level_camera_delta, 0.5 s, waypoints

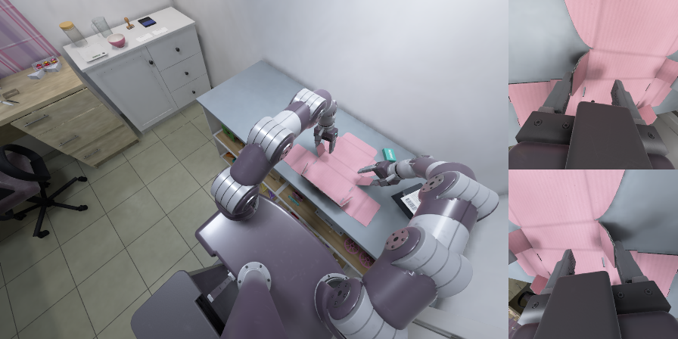R 523 725 322, -24 94 24, 66 34 -67, 65. L 356 725 486, 25 94 -24, 66 -34 -67, 65. Base. Camera 790, 0 89 45, 100 0 0

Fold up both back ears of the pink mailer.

R467508533503500504455 L533508467496500496455 B500500500
